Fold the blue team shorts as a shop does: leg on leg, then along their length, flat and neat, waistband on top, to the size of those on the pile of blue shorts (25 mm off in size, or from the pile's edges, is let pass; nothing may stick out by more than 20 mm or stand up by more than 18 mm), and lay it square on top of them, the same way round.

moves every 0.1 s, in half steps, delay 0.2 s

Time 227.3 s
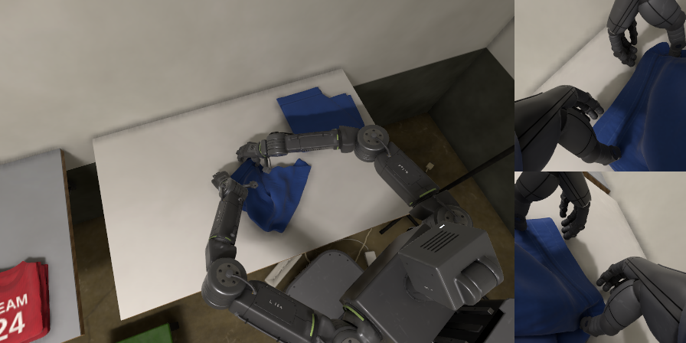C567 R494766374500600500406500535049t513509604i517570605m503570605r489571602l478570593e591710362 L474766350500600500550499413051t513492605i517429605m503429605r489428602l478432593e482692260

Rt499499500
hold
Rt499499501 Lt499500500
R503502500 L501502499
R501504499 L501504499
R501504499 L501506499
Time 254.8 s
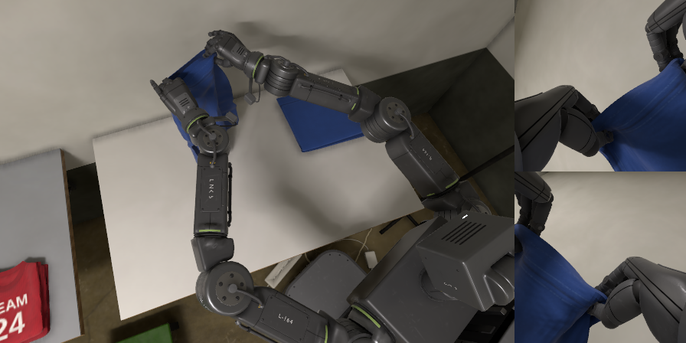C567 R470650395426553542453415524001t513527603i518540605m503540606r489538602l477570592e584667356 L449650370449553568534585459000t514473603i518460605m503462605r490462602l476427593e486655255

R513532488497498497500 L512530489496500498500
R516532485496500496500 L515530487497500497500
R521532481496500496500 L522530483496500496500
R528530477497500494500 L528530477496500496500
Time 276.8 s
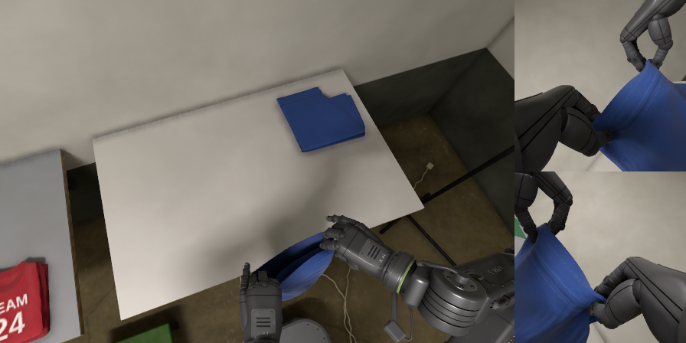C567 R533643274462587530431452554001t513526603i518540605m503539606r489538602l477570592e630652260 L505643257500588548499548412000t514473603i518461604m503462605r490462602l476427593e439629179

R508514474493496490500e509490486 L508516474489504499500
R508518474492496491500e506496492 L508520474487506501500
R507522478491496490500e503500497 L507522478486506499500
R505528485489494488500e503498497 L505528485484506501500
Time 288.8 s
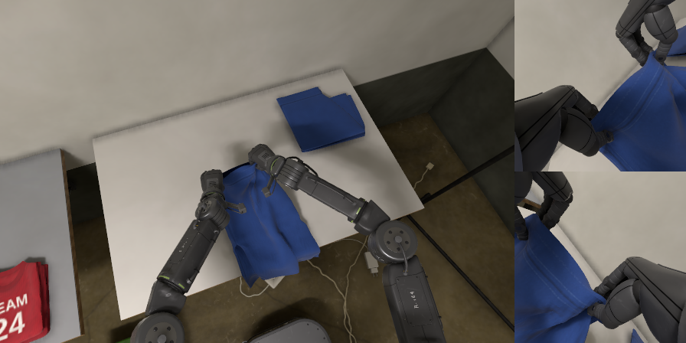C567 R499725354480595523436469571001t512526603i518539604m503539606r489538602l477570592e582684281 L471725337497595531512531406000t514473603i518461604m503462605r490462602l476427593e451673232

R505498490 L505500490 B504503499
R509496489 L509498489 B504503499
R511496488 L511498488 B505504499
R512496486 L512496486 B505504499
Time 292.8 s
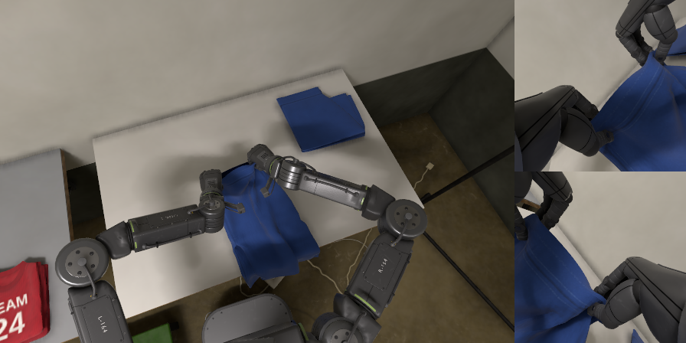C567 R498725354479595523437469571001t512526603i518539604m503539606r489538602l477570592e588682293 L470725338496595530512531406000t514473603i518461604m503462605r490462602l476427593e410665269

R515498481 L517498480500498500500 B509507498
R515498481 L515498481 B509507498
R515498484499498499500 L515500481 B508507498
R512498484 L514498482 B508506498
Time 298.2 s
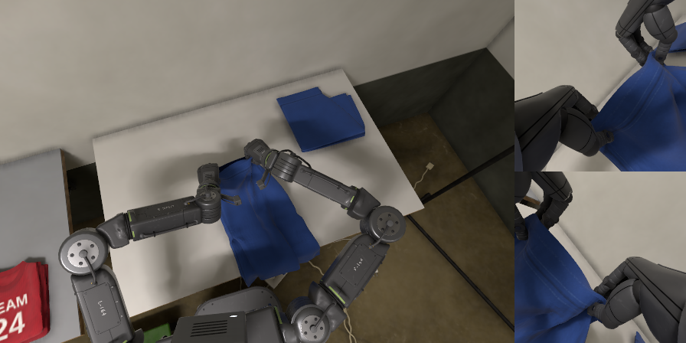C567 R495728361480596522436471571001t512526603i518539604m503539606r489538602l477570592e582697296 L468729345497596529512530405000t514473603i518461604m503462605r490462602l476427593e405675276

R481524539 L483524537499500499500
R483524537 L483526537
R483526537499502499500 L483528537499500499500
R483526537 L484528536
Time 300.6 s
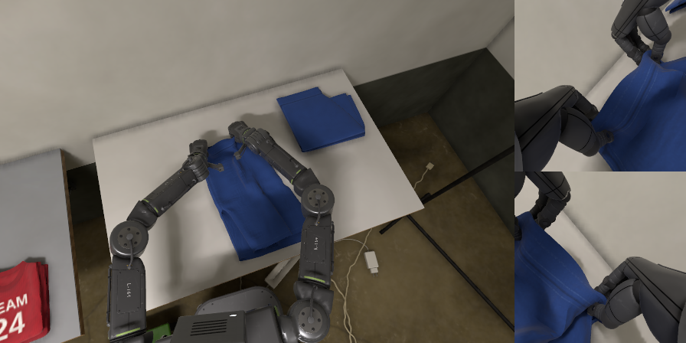C567 R480762399485597519441476577001t512526603i518539604m503540606r489538602l477570592e544713314 L452762383498597524509524403000t514473603i518461604m503462605r490462602l476428593e416706287

L497502500
hold
hold
hold
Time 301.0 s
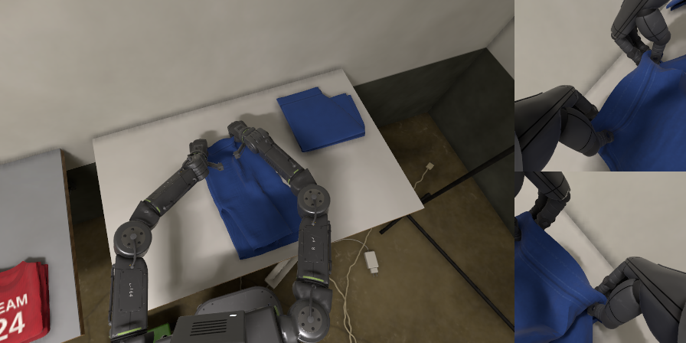C567 R479763401485597519441476577001t512526603i518539604m503540606r489538602l477570592e542714314 L452763384498597524509524403000t514473603i518461604m503462605r490462602l476428593e417708287

hold
hold
hold
R497498497 L496498496
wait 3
L500498497
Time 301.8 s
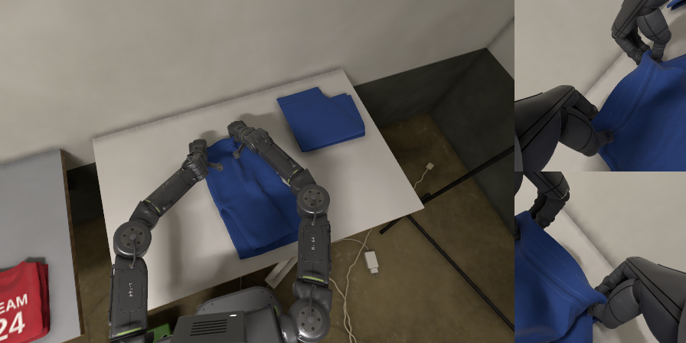C567 R479763401485597519441476577001t512526603i518539604m503540606r489538602l477570592e542714314 L451763384498597524509524403000t514473603i518461604m503462605r490462602l476428593e417708287

Rt506539477i496477485 Lt505462478r500499500
R499500496t505531485i498486492m501494495r500505501l500498500 L500500497t503470486i498514492m501504496r499495501l500501500
R497500497t502511498i500505500m500509499r498515502l500494500 L499502499t500491498i500494501m500489501r498484502l500507500
R497502500t501495501i500520502m500516500r500517501l500495500 L497504500t499507501i500482501m500482500r499483500l501509500
R497502503t500491501i500519500m501518499r500516500l500494499 L497504503t498511502i500481501m499484500r500484499l501508499
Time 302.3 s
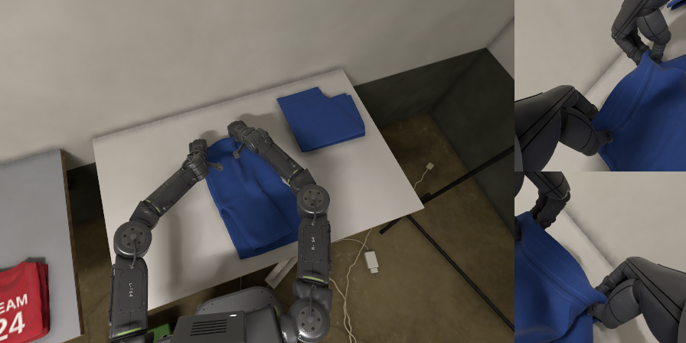C567 R479764401485597519441476577001t512528603i518541605m502542606r489543603l477568592e542714314 L452764384498597524509524403000t514471603i518459605m505458605r489458603l476430593e417708287

R497502506t500487501i499518498m501515499 L497502506t498514502i499482499m499484499
R497500508504500502500t500493501i500507499m501507500r501506499 L494500508503500500500t499507501i500492499m499492500r500494500l500502499e510518499
R495498510507500505500i500501500 L495498510507500502500t500502500i500498500m500497500r501496500e507526499
R494496511508500506500t500501500 L494498511511500501500i500502500r501498500
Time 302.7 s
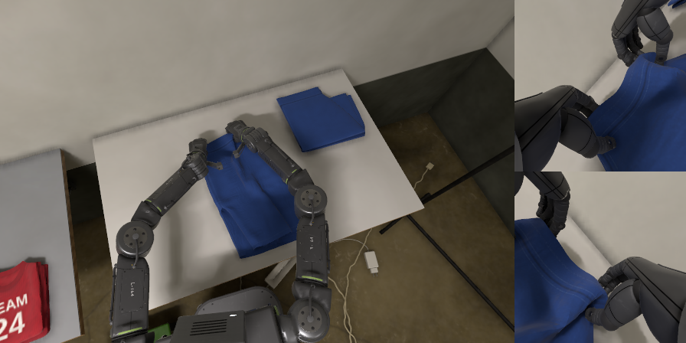C567 R478764402485597519441476577028t513519604i517561604m503560605r489558603l477562592e540715315 L451764386498597524509524403029t512481605i517439605m503441605r489443602l477438592e418709287

R492496512510500508500m500499500r500501500 L492498512514500501500t500499499
R492496515512500508500 L491498514515500502500t500499500
R492496515514500509500 L491496517517500501500e507522499
R492496515515500511500t500501500 L492494515517500501500e506528500
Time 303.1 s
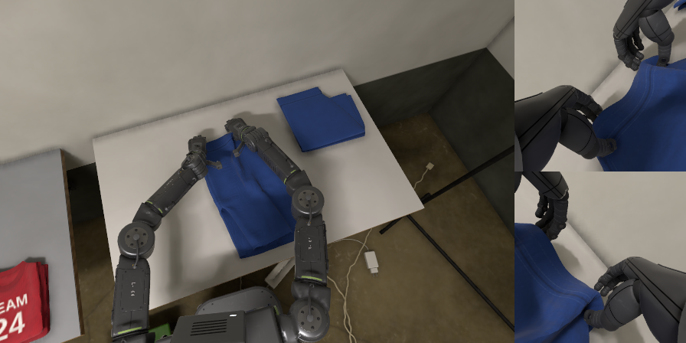C567 R477764405481595524442470576029t513518604i518560605m504560605r490560602l477562591e538717315 L450764388497595531509531405029t512482604i517440605m504440605r490440602l477438592e419712287

R494494514514500509500 L492494515514500501500
R494492514511500509500 L492494512513500502500
R497486511510502508500t500502500 L494488511513500502500
R495484507508502506500 L494484508511500501500e506514500
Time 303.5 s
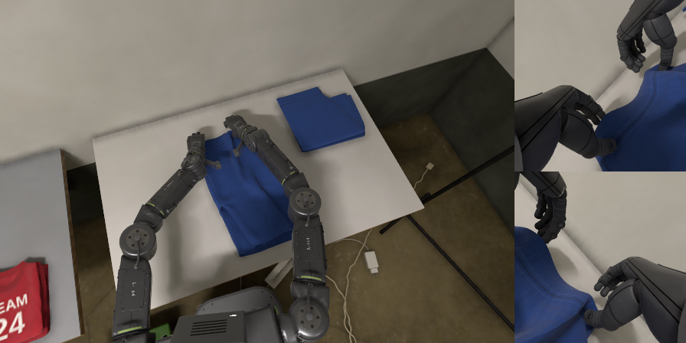C567 R476763409476592532444460573029t513518604i518560605m504560605r490560602l477562591e536720314 L449763392496592539508539408029t512482605i517440605m504440605r490440602l477438592e419716287

R496476504510500505500 L495478507510500499500e503512500
R496472501t499500500 L496472504508500500500e500508500
R499464496t500499500 L499466499
R500458492 L500460492
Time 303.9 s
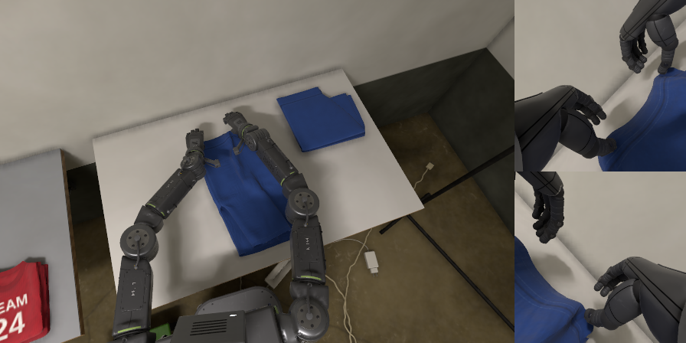C567 R475761411472589536446454571027t513520604i518560605m504560605r490560602l477562591e535721314 L448761395496589545508545411029t512482605i517440605m504440605r490440602l477438592e419717287

R502456487499500499500 L502456487497500500500
R504454483494500497500 L502454485493500498500
R504456478490500492500e514456504 L505456482487500498500
R505456476488500492500 L505458479485500498500
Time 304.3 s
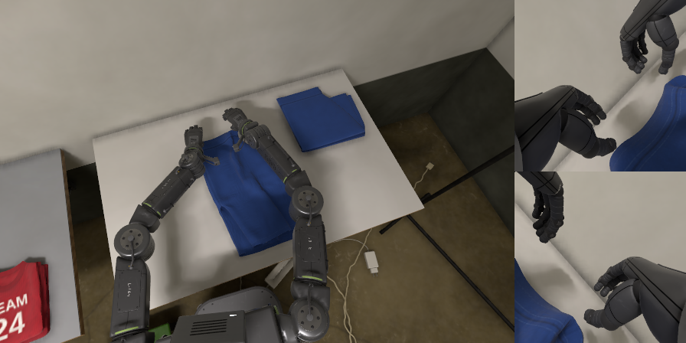C567 R475754411473589537446454571028t513519604i518560605m504560605r490560602l477562591e537718315 L448754394495589545508546411029t512481605i517440605m504440605r490440602l477438592e417715286

R505460476486500491500 L505462479483500499500
R504468478486500491500 L504468480485500498500
R502474482489500491500 L504476483487500498500
R501482486 L504484486492500500500
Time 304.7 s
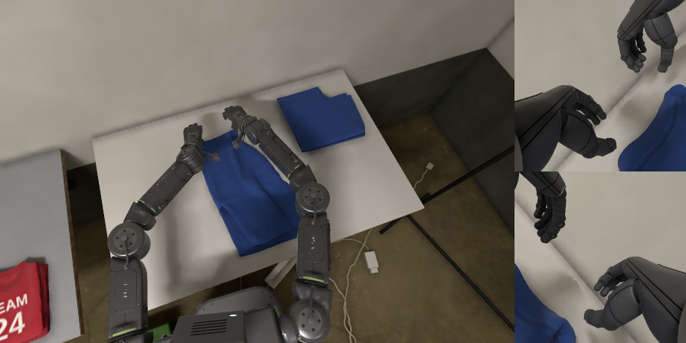C567 R477746407478593529444464574028t513519604i518560605m504560605r490560602l477562591e541709315 L449746390497593536509536407029t512481605i517440605m504440605r490440602l477438592e415708286

R502490490497500497500 L502490490
hold
R499496496
hold
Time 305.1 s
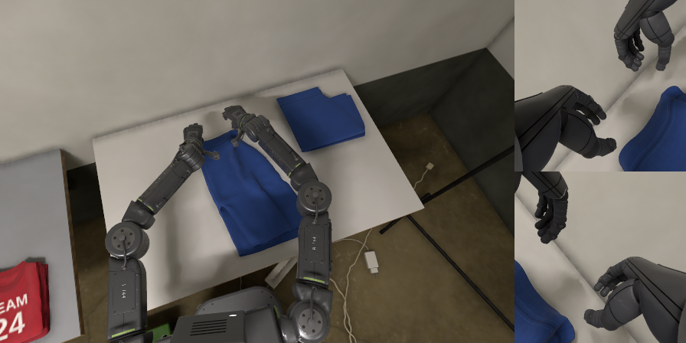C567 R477744405480594526443467575028t513519604i518560605m504560605r490560602l477562591e541707315 L450744389497595532509533406029t512481605i517440605m504440605r490440602l477438592e415707286

hold
R502498493t500497500i500503500m500503500r500503500l500503500 Lt500502500i500498500m500498500r500497500l500497500
R508496490499498499500 L500498497500502500500t500508500i500492500m500492500r500492500l501494500
R516494485499496499500t500498500i500502500m500502500 L503498497
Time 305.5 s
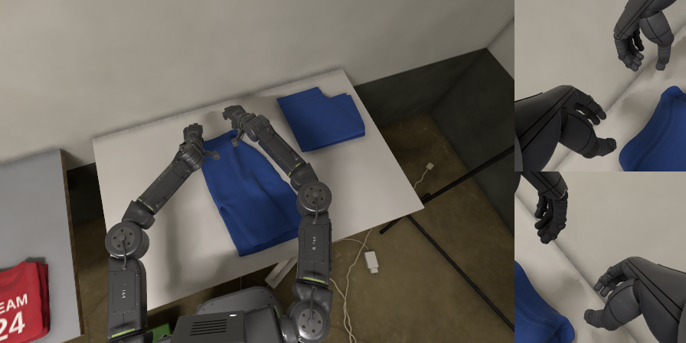C567 R477744405480595526443467575028t513519604i518560605m504560605r490560602l477562591e541707315 L450744389497595532509533406029t512481605i517440605m504440605r490440602l477438592e415707286

R522490480499492499500 L504496496500504500500l500495500
R532490473497488497500 L507496496499504501500
R538488468496486496500 L509496495499506501500
R549488461494484497500 L511496498499506501500
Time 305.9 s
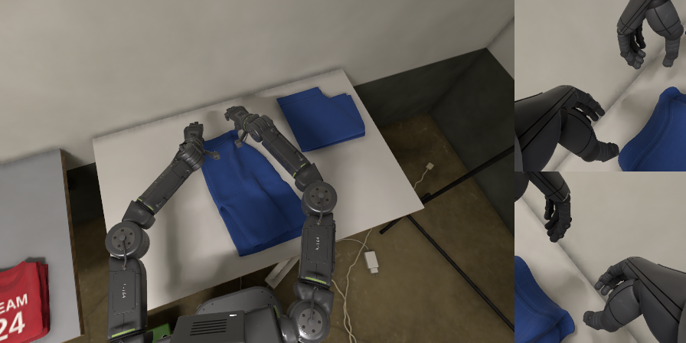C567 R480743403480595525440468574033t513516604i518562605m504562605r489563602l477564591e545706314 L451744389497595532507532406044t512489605i517433605m504432605r490432602l477432592e415707286

R556486455493480495500 L513496496500508503500
R565486447493476495500 L516496497500510503500
R571486438492474494500 L519496497500512503500
R574488433490472495500 L519496497499512501500
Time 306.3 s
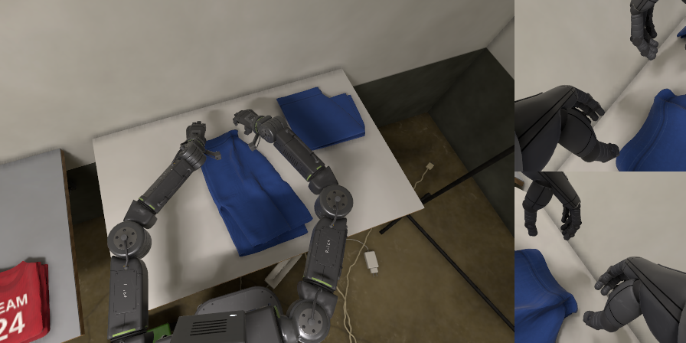C567 R489741397480596519432472568033t513516604i518562605m504562605r489563602l477564591e555706312 L453744389497595532503532405045t512489605i517432605m504432605r490432602l477431592e416707287

R574490430490472495500e567500467 L519496497497512503500
R573494426490470495500 L519496497497512503500
R572494424490470492500 L519496497498512504500
R568498423490468492500 L519498497500510503500
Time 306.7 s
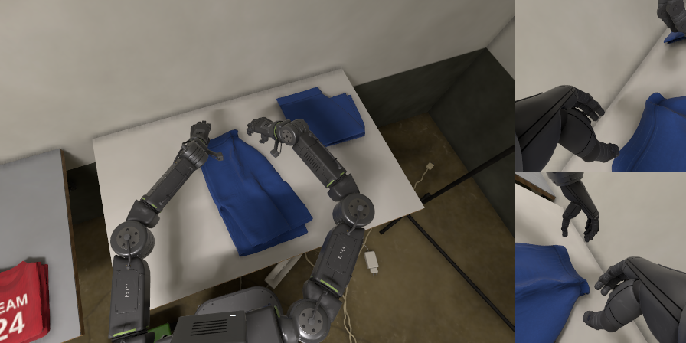C567 R503740385481597512421477556033t513516604i518562605m504562605r489563602l477564591e568707306 L457743389498595530495530405045t512489605i517432605m504432605r490432602l477431592e418707287

R563498421493468493500 L516498497499510501500
R562502420493466493500 L516500497499510501500
R562504417493466493500 L517498495497510503500
R561510415493466493500 L519498497498510504500
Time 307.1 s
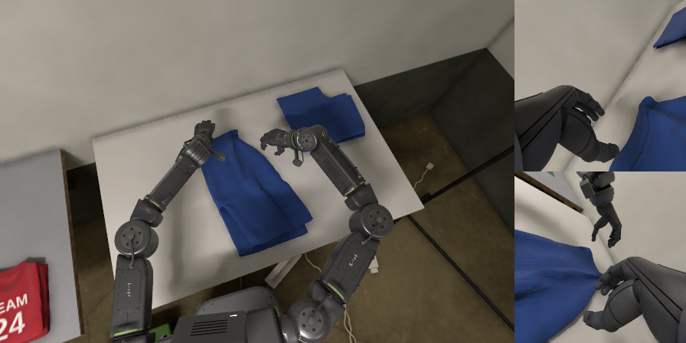C567 R515739371483599505410483541033t513516604i518562605m504562605r489563602l477564591e579707299 L460743389498596529488529405045t512489605i517432605m504432605r490432602l477431592e421706287

R560514414495466494500 L519498497498510504500
R558516412496466493500 L519498497500510503500
R557520411496464493500 L517498495499510501500
R554522411496464493500 L514498495499510501500
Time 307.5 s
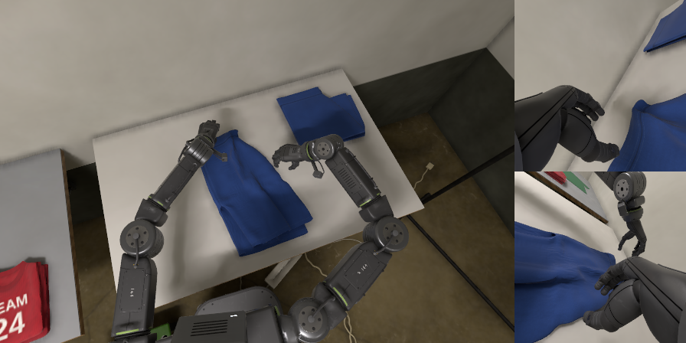C567 R527741356487599499403488522033t513516604i518562605m504562605r489563602l477564591e588708290 L464743389498596528481527406045t512489605i517432605m504432605r490432602l477431592e424707288

R550526412496466493500 L514498495497508503500
R545526419496470493500 L513498496498508504500
R539524424496472493500 L513498496500508503500
R533522435496476493500 L510498496500506503500
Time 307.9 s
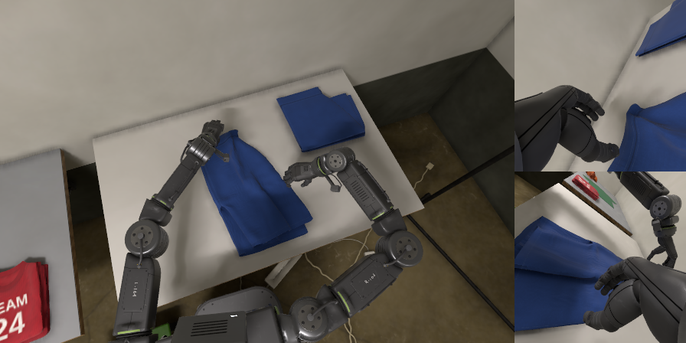C567 R537746341492600496400492501033t513516604i518562605m504562605r489563602l477564591e596709281 L467743389498596527475526407045t512489605i517432605m504432605r490432602l477431592e427707288

R527520443496480496500 L507498496499504501500
R521518451497484497500 L504498496499504501500
R516514461497486497500 L504498496
R510508472 L503498494
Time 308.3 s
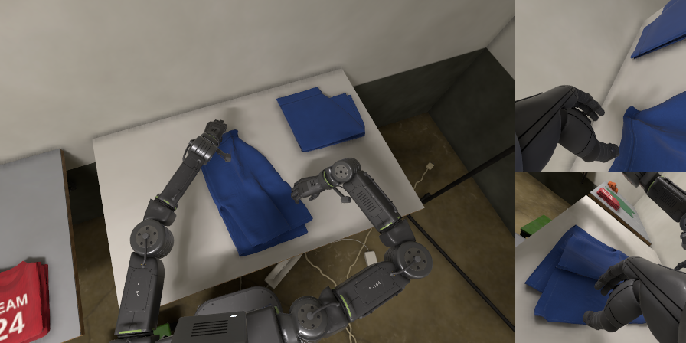C567 R543750330496600493401496487033t513516604i518562605m504562605r489563602l477564591e600708273 L469743389497596526471524407045t512489605i517432605m504432605r490432602l477431592e431707288

R505504482499494499500 L502498496500502500500
R502502490 L499498496
hold
hold
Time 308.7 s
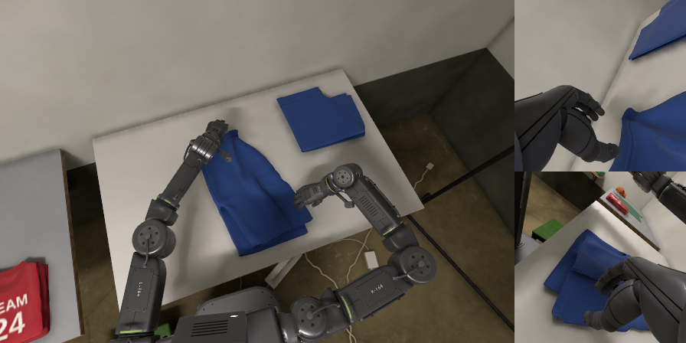C567 R545751325498600493402497481033t513516604i518562605m504562605r489563602l477564591e602708270 L470743389498597526470524408045t512489605i517432605m504432605r490432602l477431592e432707288

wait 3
R499498499 L497498494
hold
hold
R499498499
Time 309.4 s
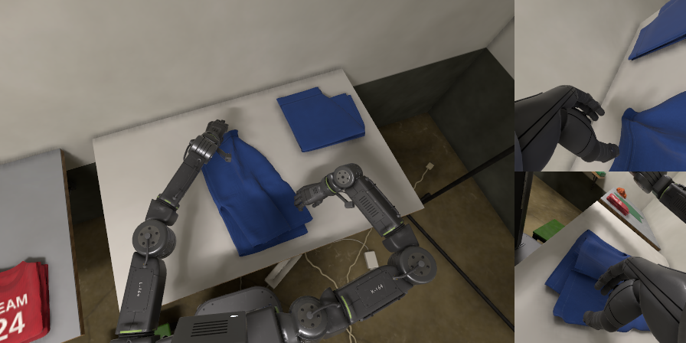C567 R545752325498600492402496481033t513516604i518562605m504562605r489563602l477564591e602708270 L470743389498597526469524408045t512489605i517432605m504432605r490432602l477431592e432707288

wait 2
R497498500 L496498496
R494498500 L492498494 B500500498
R491498502500498500500 L489498494500498500500 B500500496
R489498502 L483498493 B500500494
R486498505500496500500 L478498493500496500500 B500500492
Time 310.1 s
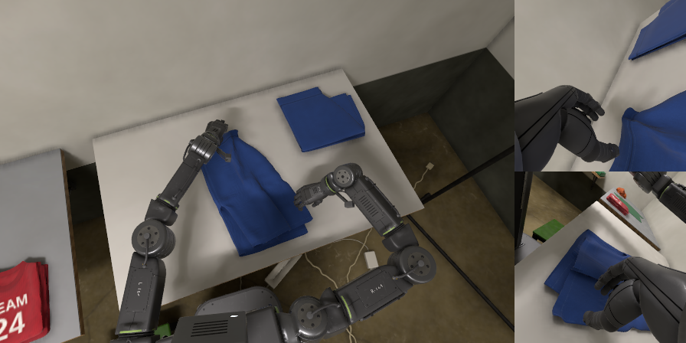C567 R545752325498600492402496481033t513516604i518562605m504562605r489563602l477564591e602708270 L469743389498597526469524408045t512489605i517432605m504432605r490432602l477431592e431707288

R481498506501496499500 L469498493500496500500 B500500490
R477498507501494499500 L466498493500494500500 B500500489
R473498509500494500500 L461498492500494500500 B500500487
R470498511500492500500 L457498491500492500500 B500500485
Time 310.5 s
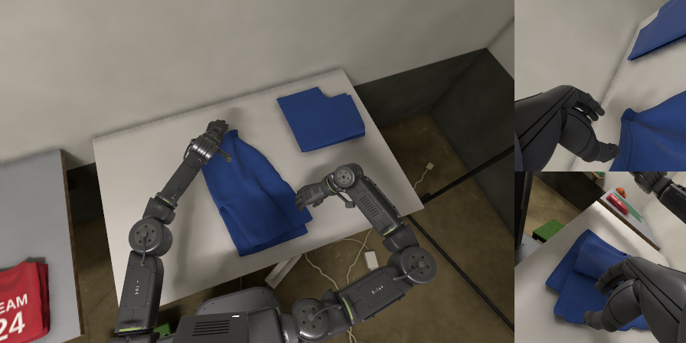C567 R545752325498600492402497482033t513516604i518562605m504562605r489563602l477564591e602709270 L470743389498597526469524408045t512489605i517432605m504432605r490432602l477431592e429707289

R468500513500492500500 L451498490500492500500 B500500484
R465498515500492500500 L447498492500492500500 B500500483
R462498515500492500500e481502536 L441498491501492499500 B500500481
R459498518500490500500e477500543 L438498491500490500500 B500500480
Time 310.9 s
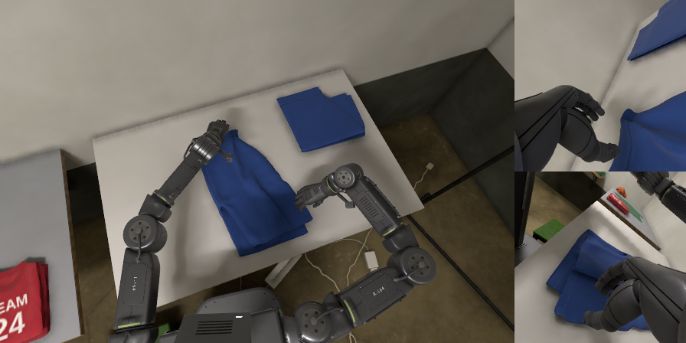C567 R546752325498600492402497481033t513516604i518562605m504562605r489563602l477564591e602710270 L471743389497597526469524408045t512489605i517432605m504432605r490432602l477431592e425707292

R458498519500490500500e477494543 L435498491500490500500 B500500479
R455498519501490499500 L432498491500490500500 B500500478
R455498519503490500500 L431498489500490500500e447496492 B500500477
R452498519501490501500 L428498489500488500500e448494490 B500500476
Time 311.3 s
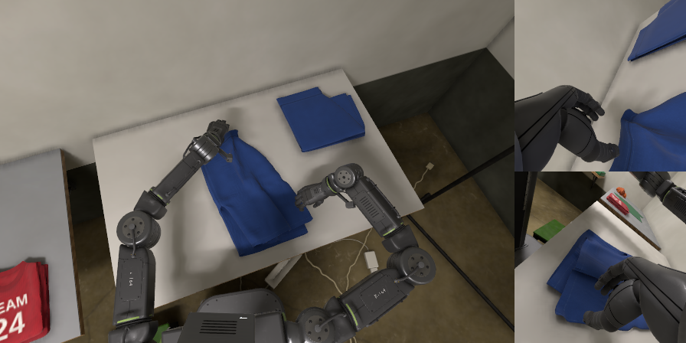C567 R546752325498600492402497481033t513516604i518562605m504562605r489563602l477564591e602710270 L471743389498597526469524408045t512489605i517432605m504432605r490432602l477431592e421707294

R452498519500488500500 L428498489500488500500e448496490 B500500476
R452498522500488500500 L427500491500488500500e448500487 B500500476
R452498522500488500500e469496547 L427500491500490500500e450498489 B500500476
R452500522500490500500e468494548 L427500491500490500500 B500500476
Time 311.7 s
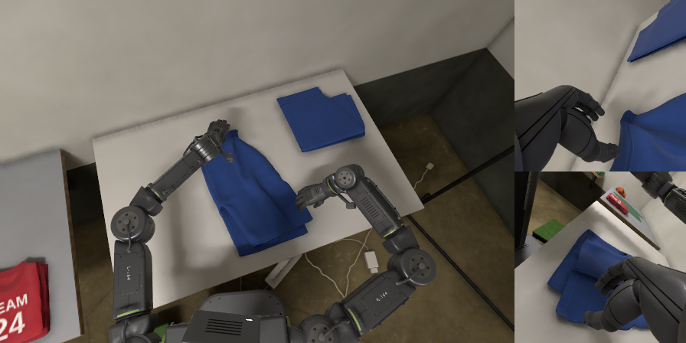C567 R546752325498600492402497482033t513516604i518562605m504562605r489563602l477564591e602710269 L471743389498596526469524408045t512489605i517432605m504432605r490432602l477431592e417706297

R451498520501490499500e469490544 L428498489500490500500 B500500476
R451498520501490499500e468492545 L430498491500488500500 B500500477
R454498520501488501500 L431496492500488500500 B500500477
R455498519501488501500 L432498491499488501500 B500500478
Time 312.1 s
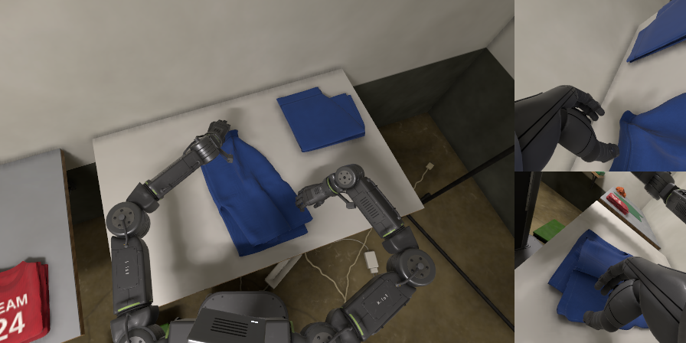C567 R546752325498600492402497482033t513516604i518562605m504562605r489563602l477564591e601708268 L472743389498596527468525408045t512489605i517432605m504432605r490432602l477431592e412705301

R458498519500490500500 L435498491497490500500 B500500479
R459498518501492499500e471494537 L438498491499490499500 B500500480
R461498516501492499500e471490537 L442498493500492500500 B500500481
R462498515500492500500e473492533 L445498493500492500500 B500500482
